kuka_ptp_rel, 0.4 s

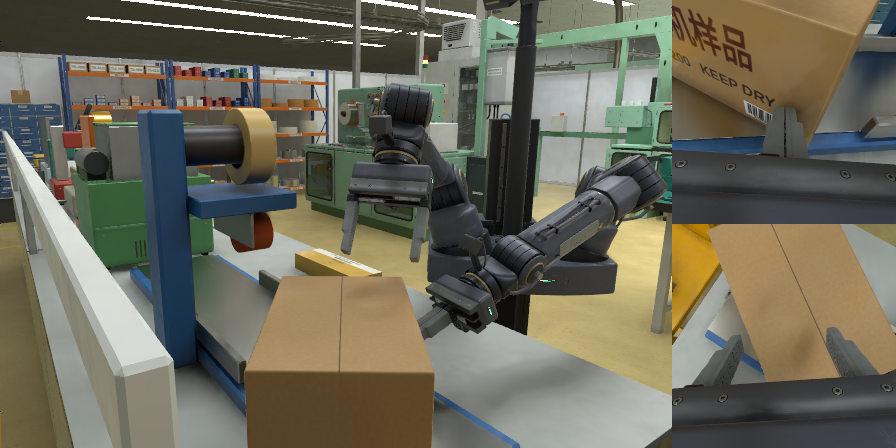R joints 8 55 29 35 -53 65 16, 762 -294 252, 53 -10 -85, -15 -99 2, 86. L joints -13 83 32 51 -34 5 -23, 696 -245 96, 54 -72 -43, -80 -60 0, 0. Torso joints 539. Camera 1423 -226 431, -96 -19 -21, -19 98 0

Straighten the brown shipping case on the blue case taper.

R: PTP_REL {A1 -0.01, A2 -0.02, A3 -0.06, A4 0.10, A5 -0.01, A6 -0.10, A7 0.22}
R: GRIP(110.0)
L: PTP_REL {A1 -4.32, A2 2.25, A3 -1.93, A4 -4.56, A5 1.09, A6 0.66, A7 1.82}
L: GRIP(5.0)
